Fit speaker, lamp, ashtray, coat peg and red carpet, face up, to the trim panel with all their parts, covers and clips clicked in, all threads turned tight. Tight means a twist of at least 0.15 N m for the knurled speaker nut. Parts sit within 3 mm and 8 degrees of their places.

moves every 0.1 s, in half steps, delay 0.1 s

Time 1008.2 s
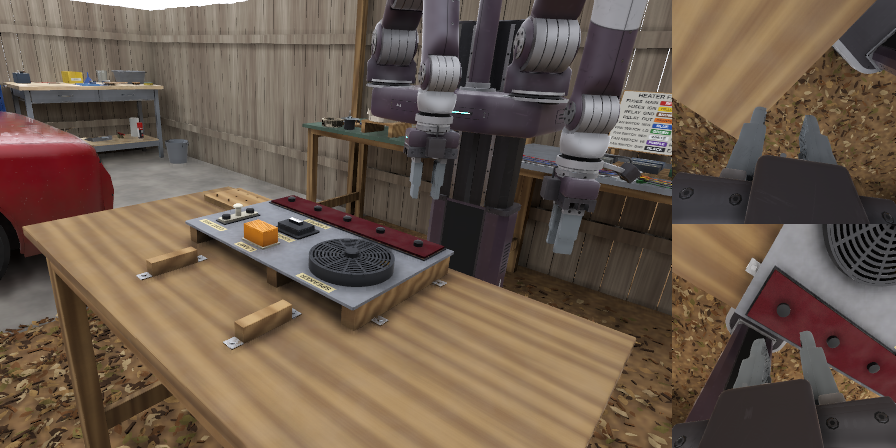C520 R549561459500600500400500497032e545441488 L603573427500600500520500598035e604446434

done
